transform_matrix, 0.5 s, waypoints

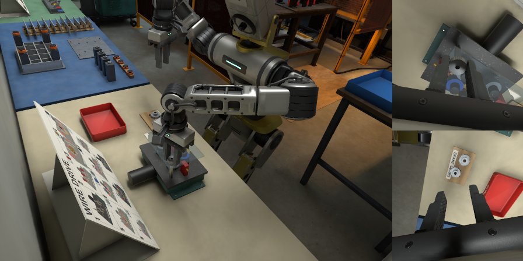R 322 -151 1094, 0 0 -100, 92 38 0, 36. L 494 143 951, 0 0 -100, 21 -98 0, 25. Base. Camera 857 584 1517, -56 -55 -62, -75 65 10
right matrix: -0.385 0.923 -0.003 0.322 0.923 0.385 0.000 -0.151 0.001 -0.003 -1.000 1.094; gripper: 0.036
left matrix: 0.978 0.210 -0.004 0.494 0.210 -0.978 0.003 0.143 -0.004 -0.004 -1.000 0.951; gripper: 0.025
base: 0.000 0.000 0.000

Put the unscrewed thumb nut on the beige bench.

right matrix: -0.394 0.919 -0.001 0.323 0.919 0.394 -0.002 -0.150 -0.001 -0.002 -1.000 1.094
left matrix: 0.236 0.972 -0.007 0.494 0.972 -0.236 0.005 0.143 0.003 -0.008 -1.000 0.954; gripper: 0.020
